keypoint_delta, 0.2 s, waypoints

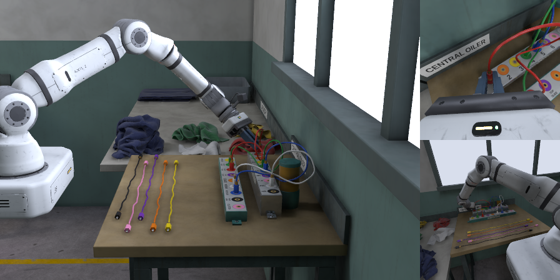R 156 471 1621, 66 65 -37, -48 0 -88, 11. Camera 1420, 0 27 96, 100 0 0

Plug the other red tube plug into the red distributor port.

R501512499493502492504502512
